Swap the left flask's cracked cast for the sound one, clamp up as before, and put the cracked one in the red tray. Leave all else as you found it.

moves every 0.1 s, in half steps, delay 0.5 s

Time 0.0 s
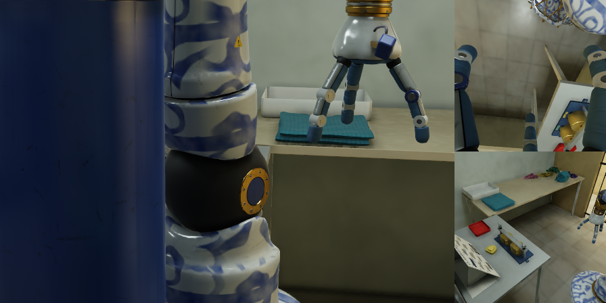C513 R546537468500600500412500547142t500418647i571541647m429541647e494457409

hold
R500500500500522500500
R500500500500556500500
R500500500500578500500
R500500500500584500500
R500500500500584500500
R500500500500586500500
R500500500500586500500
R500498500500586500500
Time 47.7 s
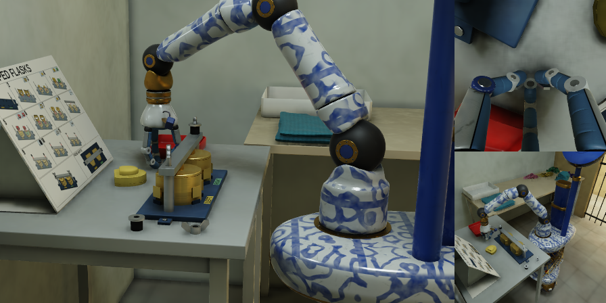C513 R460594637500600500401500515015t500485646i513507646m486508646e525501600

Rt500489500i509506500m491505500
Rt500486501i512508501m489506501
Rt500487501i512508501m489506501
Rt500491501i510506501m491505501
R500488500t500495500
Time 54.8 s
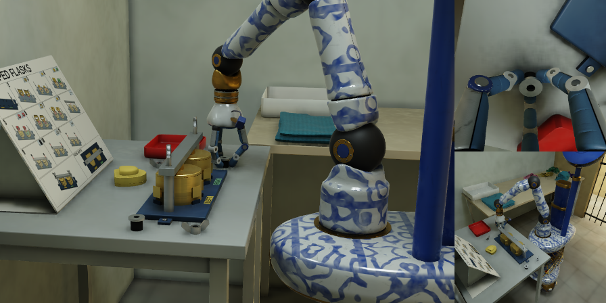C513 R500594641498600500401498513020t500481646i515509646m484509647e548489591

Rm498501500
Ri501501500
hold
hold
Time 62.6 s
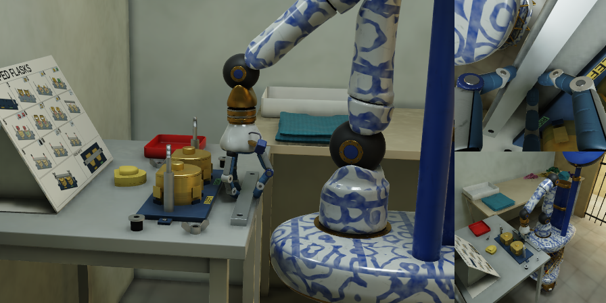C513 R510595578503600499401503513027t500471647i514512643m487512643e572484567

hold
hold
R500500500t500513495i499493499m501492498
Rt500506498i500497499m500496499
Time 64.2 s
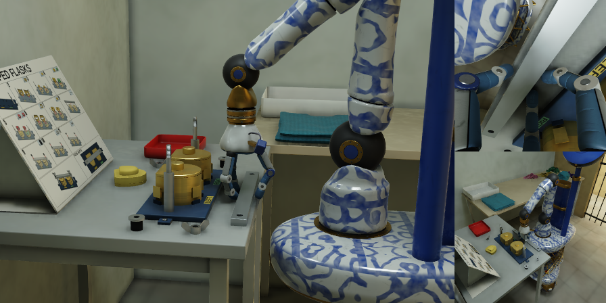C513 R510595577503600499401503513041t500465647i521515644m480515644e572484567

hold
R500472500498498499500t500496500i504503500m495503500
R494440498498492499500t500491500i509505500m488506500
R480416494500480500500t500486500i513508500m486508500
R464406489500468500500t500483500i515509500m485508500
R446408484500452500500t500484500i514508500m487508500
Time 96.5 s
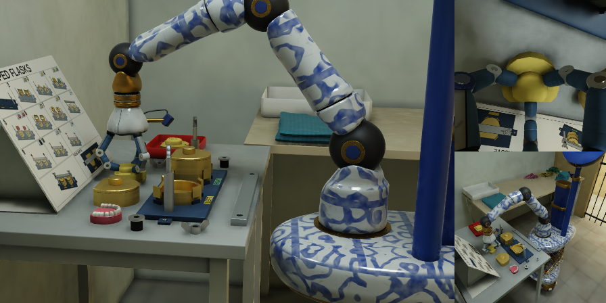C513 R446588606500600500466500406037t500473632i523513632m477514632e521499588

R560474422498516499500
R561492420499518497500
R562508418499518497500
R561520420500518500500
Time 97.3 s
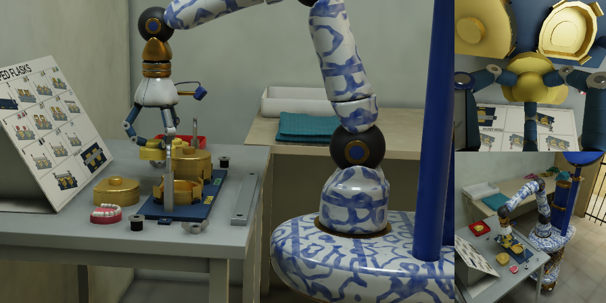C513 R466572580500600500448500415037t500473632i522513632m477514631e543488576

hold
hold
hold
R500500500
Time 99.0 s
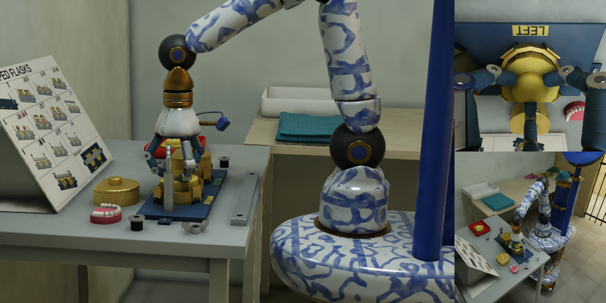C513 R477585567501600500439500420037t500473632i522513632m477514631e549486573

R502510501
R502510501
R500508500
R500498500
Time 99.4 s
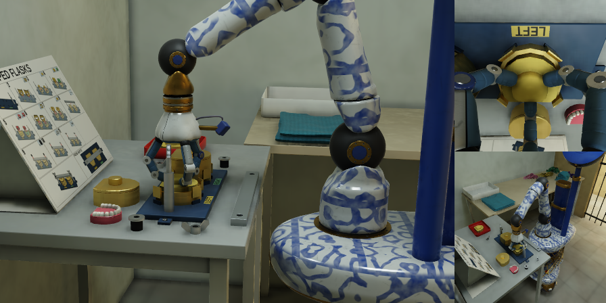C513 R477587567501600500439500420037t500473632i522513632m477514631e548486573

hold
hold
hold
hold
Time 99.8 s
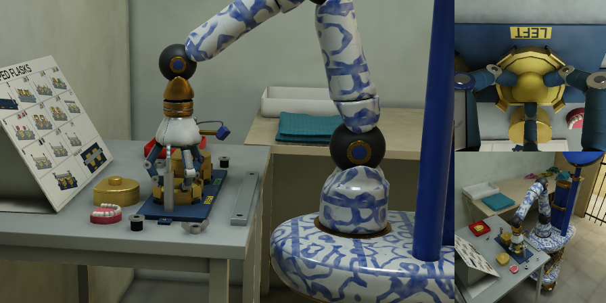C513 R477589567501600500439500420037t500474632i522513632m477514631e547486573

hold
Ri482491489m517489490
R500500500t500507497i491496496m509494496
Rt500499500i499500500m501500500
Ri501500500m499500500
Rt500498500i501500500m499501500
Rt500498500i502501500m499501500
Rt500497500i503501500m498501501
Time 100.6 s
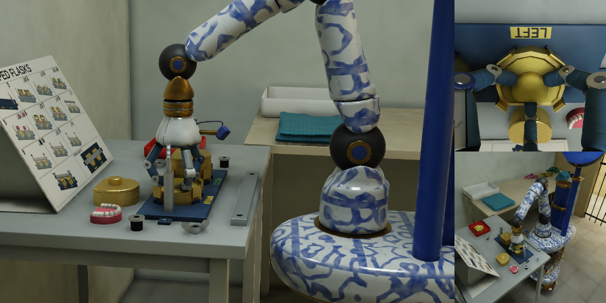C513 R477589567501600500439500420037t500474632i522513632m476514631e547486573

Rt500496501i504502501m497502503
Rm496502503
Rt500499500m496502503
Rm496502503
R500490500m495503503
R498472499m495503504
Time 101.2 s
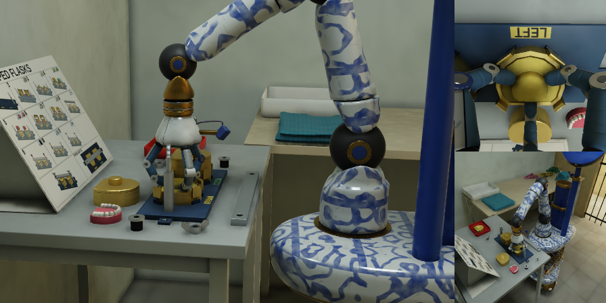C513 R477589567501600500439500420043t500470632i525515632m474515632e547486573

R498460499t500499501m498501501
R500460500m502499498
R500472500
Ri501500501
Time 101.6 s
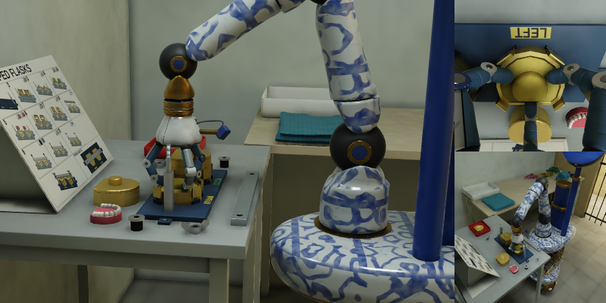C513 R477589567501600500439500420047t500468633i527516633m474516633e547486573

hold
hold
hold
Rt500498502i502501502m498501502
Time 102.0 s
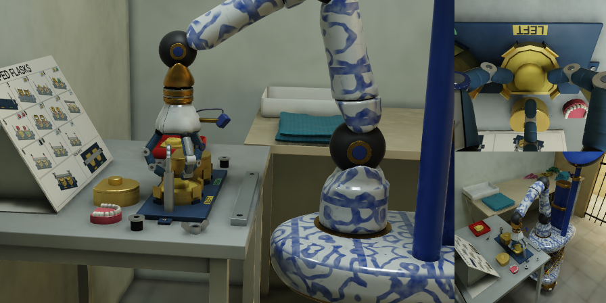C513 R477582567500600500439500420050t500467633i528516633m470518635e550486572

Rt500487510i512507510m488506510
Rt500468514i527516514m472515514
Rt500463510i532519510m467518510
Rt500468503i526515503m473515503
Rt500480499i517510499m483510499
hold
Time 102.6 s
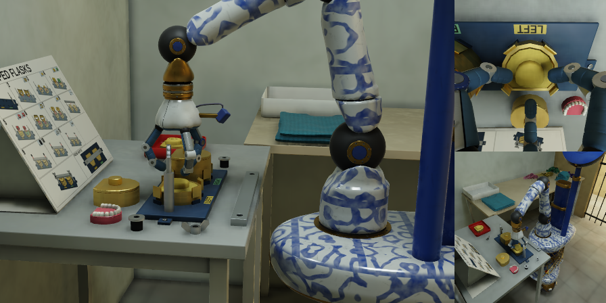C513 R477580567501600500439500420051t500467634i529517634m471517634e551486572

Rt500497499
Rt500501500m501500500
R497482501t500509500i495497500m506497500
R493454496t500513500i490494500m510494500
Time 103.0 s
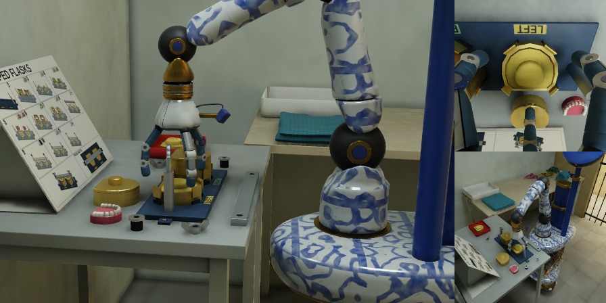C513 R477580567501600500439500420128t500428648i562536648m438536648e551486572

R488424492i491495499m509494499
R481406488t500507499i491495499m509495499
R467406477t500505500i491495500m510495500
R452422464t500505500i490494500m511494500
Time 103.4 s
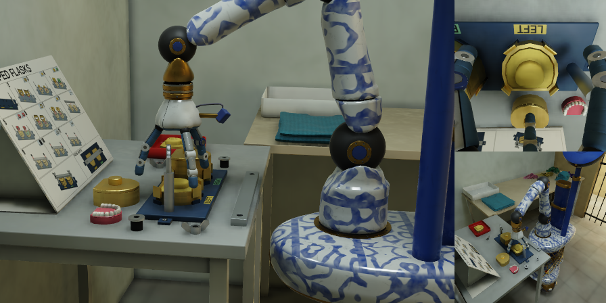C513 R477580567501600500439500420142t500419647i571541647m430540647e551486572

R438468456t500506500i490494500m511494500
R431524451t500507500i490494500m510494500
R431564451t500508500i490494500m511494500
R436580455501498503500t500508500i490494500m504497500
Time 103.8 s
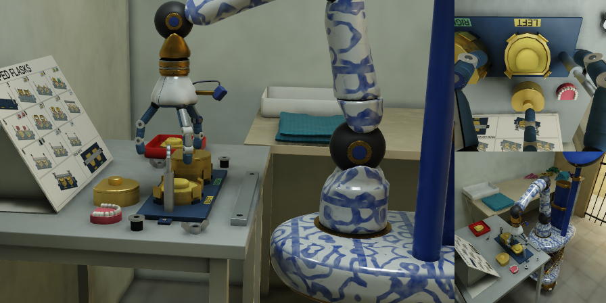C513 R475566565500600500439500420120t500432647i559534647m442533646e553485572

R443586456t500508500i496498500m504497500
R444588457t500508500i496498500m503498500
R450580463t500508500
R457564470t500502500i495497500m505498500
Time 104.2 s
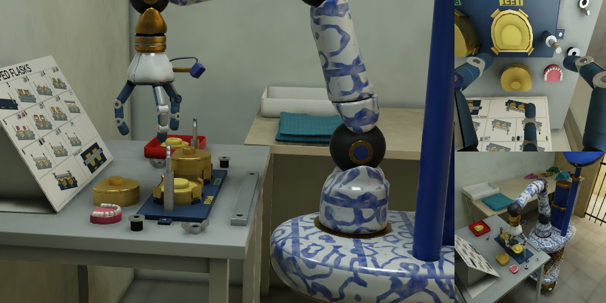C513 R463559556501600500439501420096t500439647i547527647m454527646e542488571

R472542480t500510499i484491497m515491497
Rt500501500i499499500m501499500
Rt500502500i504502501m496502501
R500500500i508504501
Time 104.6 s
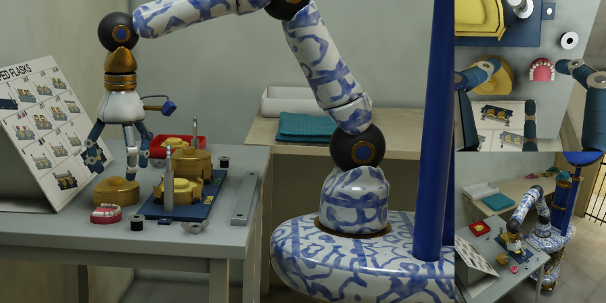C513 R451576547501600501440501420078t500450647i540523647m461522647e526495568

hold
R500516500m499501500
R502536501
R501546503
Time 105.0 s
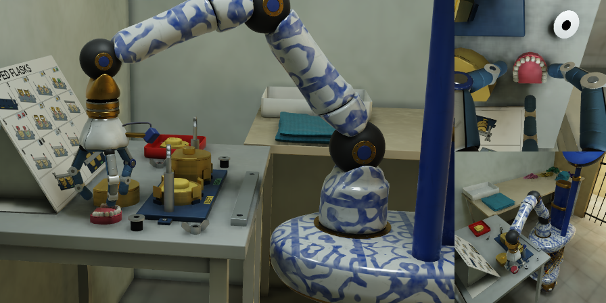C513 R445585542501600500440501420058t500458646i530517646m470517645e518500566

R500538500499500502500
R500522500
hold
hold
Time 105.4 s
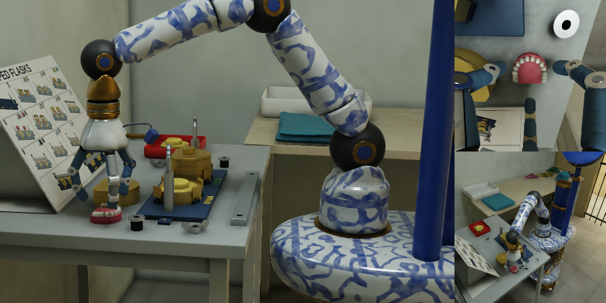C513 R445586542500600500440500420070t500457647i537521647m463521647e518500566

Rt500501500i499500500m501499500
Rt500505500i495498500m505497500
Rt500505500
Rt500505500i496498500m505497500
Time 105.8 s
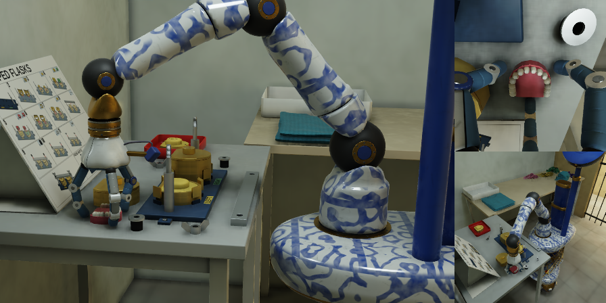C513 R445594542500600500440500420070t500457647i537521647m463521647e516501566

Rt500505500i496497500m505497500
Rt500506500i496497500m505497500
Rt500505500i496497500m505497500
Rt500506500i495498500m505497500
Rt500503499i497498499m504498499
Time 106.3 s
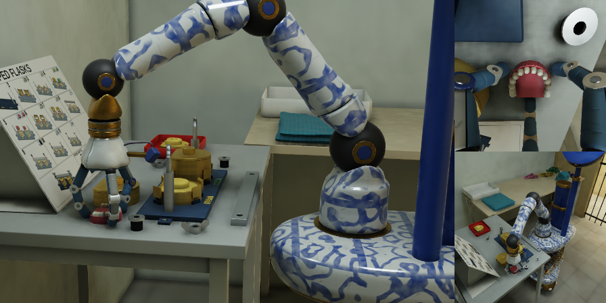C513 R445594543500600500440500420061t500461647i534520647m467519647e516501566

Rt500506498i492496498m508495497
Rt500507497i491494497m510494496
Ri491495497
hold
R500500500m508495497
hold
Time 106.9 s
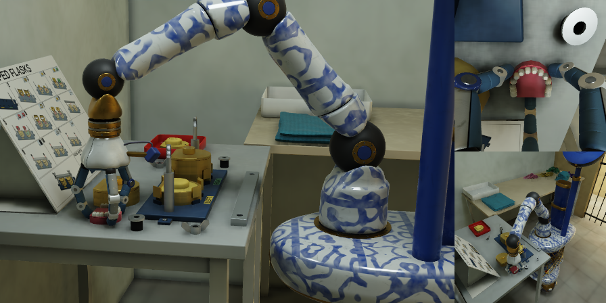C513 R444594543499600500440499420051t500467647i530517647m471517647e516501566

hold
R502484501
R503458502
R512434510
R528418523
R543416532
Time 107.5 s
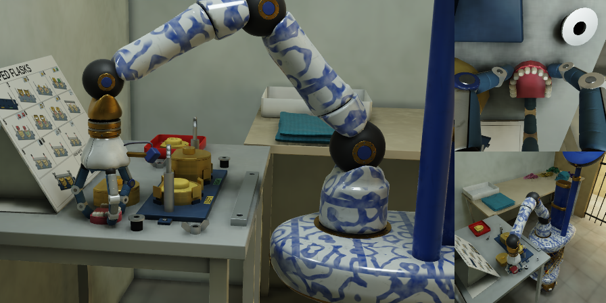C513 R445594543500600500440500420050t500467646i529517647m472516647e516501566

R552418538
R555420540
R556420543
R559426545
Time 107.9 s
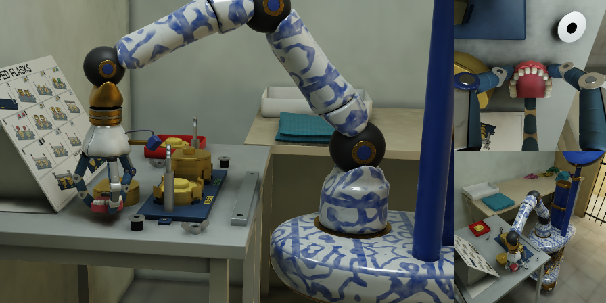C513 R446586543499600500440499420050t500467646i529517647m472516647e520499567

R562434547
R562474544
R560528543500502496500
R548570536
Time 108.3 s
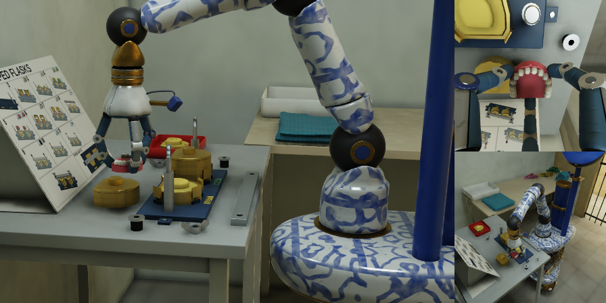C513 R457567552499600500440499420050t500467646i529517647m472516647e537489571

R533586526
R522582517
R515564510
R507540504
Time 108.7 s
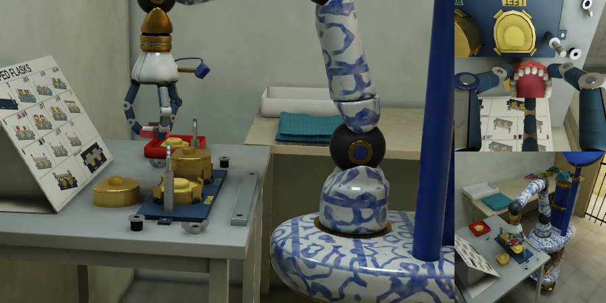C513 R470558562499600500440499420050t500467646i529517647m472516647e551485572

R502516501
hold
hold
hold
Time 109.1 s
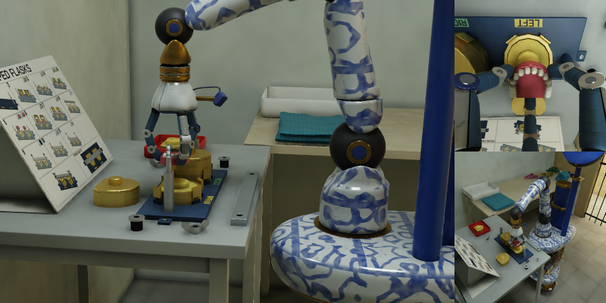C513 R476574566500600500439500420050t500467646i529517647m472516647e552485572

hold
R500502500
R500508500500498500500
R500510500
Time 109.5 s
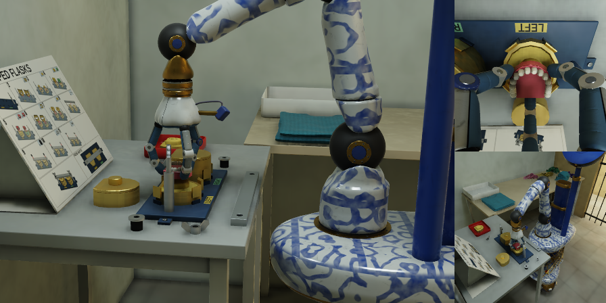C513 R477579567500600500439500420050t500467646i529517647m472516647e551485572

R501510498
R501510498
R500508500
R500508500499500502500
R502508501
R502510501
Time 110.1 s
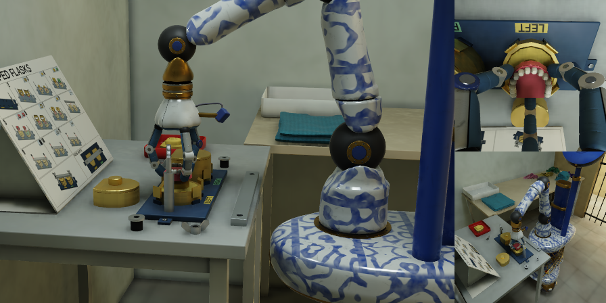C513 R477581567501600500440500420050t500467646i529517647m472516647e550486572

R500510500
R500512500
R500512500
R500508500
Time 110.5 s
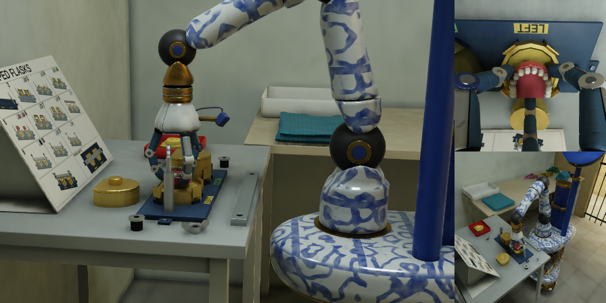C513 R477583567500600499440500420050t500467646i529517647m472516647e550486573

R500500500
hold
hold
hold
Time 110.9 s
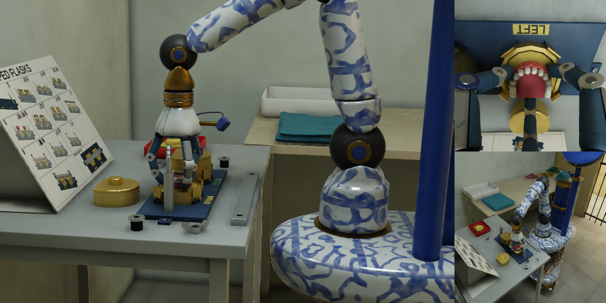C513 R477585567500600499440499420050t500467646i529517646m472516647e549486573

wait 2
Rt500505499i494496498m507497498
Rt500502500i498499500m502499500
Rt500499500i501500500m499500500
Rt500499500i501501500m499501500
Rt500498500i501501500m498501500
Rt500498500i502501500m498501500
Rt500494500i505503500m495503500
Rt500494500i507504500m493504500
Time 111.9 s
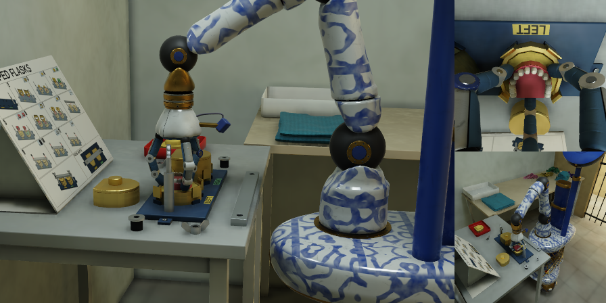C513 R477585567500600499440499420051t500466647i530517646m472516647e549486573

Ri507505500m492505500
Ri503502500m493504500
Ri500500501m497502500
Ri499499500m501500500
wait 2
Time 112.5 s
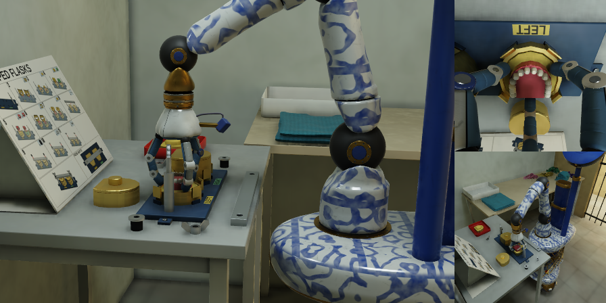C513 R477585567500600499440499420064t500459647i536520646m466519646e549486573

R497470501t500493500i505503500m496502500
R494438501t500488500i512507500m490505500
R486412503t500484500i515509500m486508500
R476402504t500487500i512507500m488507500
R462406507501500498500
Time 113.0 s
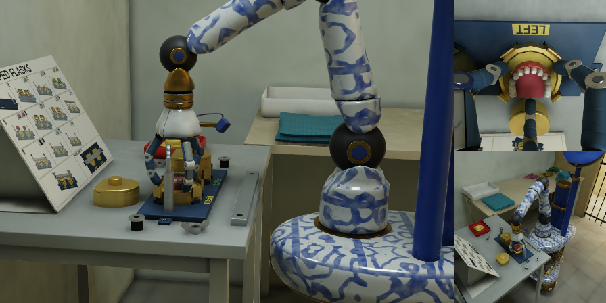C513 R477585567500600499440499420069t500459647i537521646m463522646e549486573

R449424510
R431482511
R421542511
R419574512
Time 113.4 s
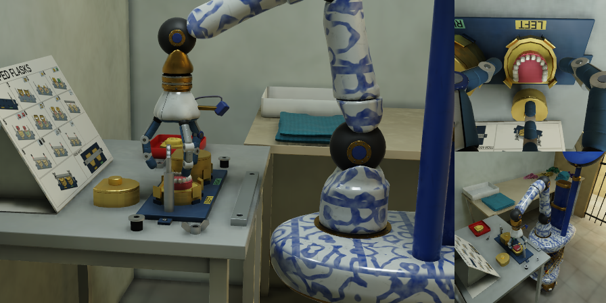C513 R476574567499600499440499420090t500447647i546527647m455526647e552485572

R421578511
R434566510
R450550508
R473528504
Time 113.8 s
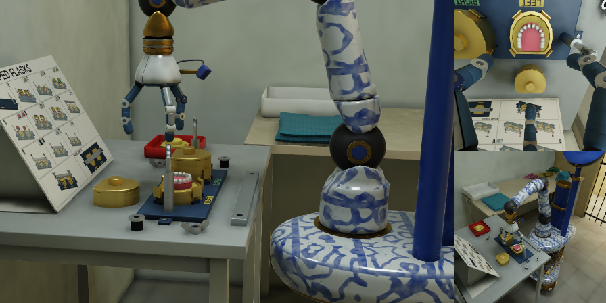C513 R463561569500600500440500420105t500439647i553531647m448530647e541488574

hold
hold
hold
R500522500
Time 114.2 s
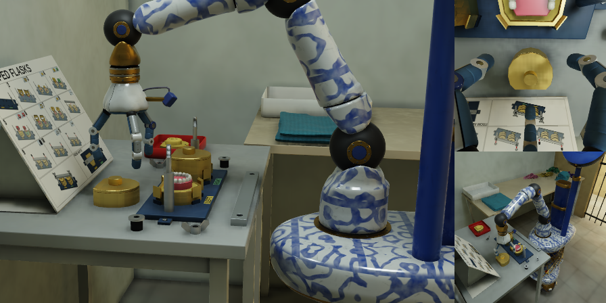C513 R449575571501600500440500420105t500439647i553531647m448530647e528494575

R498544499
R498556499
R500554500
R502544501
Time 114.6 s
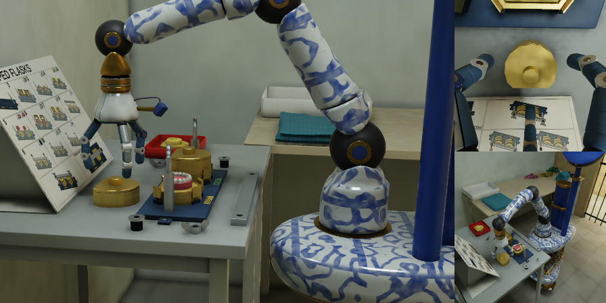C513 R446578571500600500440500420105t500439647i553531647m448530647e524496576

R500528500
R500512500
hold
hold
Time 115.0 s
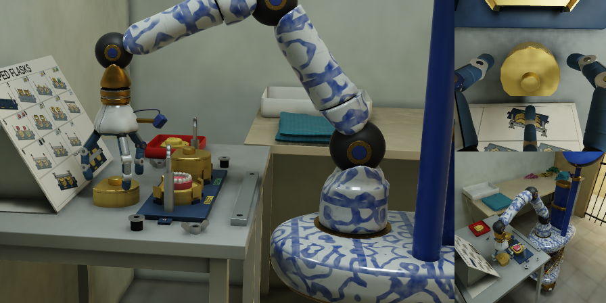C513 R446586571500600500440500420105t500439647i553531647m448530647e522497576

Rt500505500i498499500m503498500
Rt500507500i496498500m504497500
Rm504497500
Rt500502500i496497500m505497500
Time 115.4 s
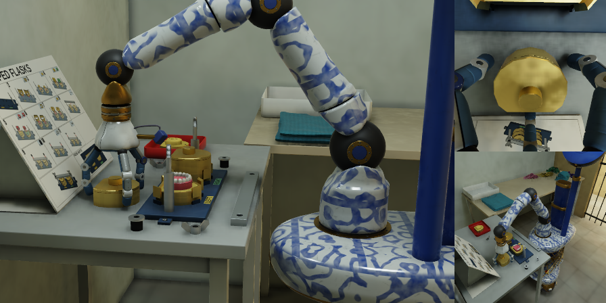C513 R446592571500600500440500420105t500439647i553531647m448530647e520498576

Ri496497500m505498500
Ri496497500m505498500
Rt500502500i495498500m505498500
Rt500503500i495498500m504497500
Rt500504500i495498500m504497500
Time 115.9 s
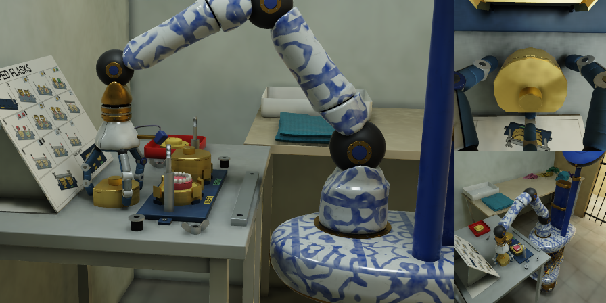C513 R446592571500600500440500420097t500445647i550529647m451528646e520498576

Rt500504500i500499500m499500500
Rt500505500m499500500
Rt500501500
Rt500508499i487493498m513493498
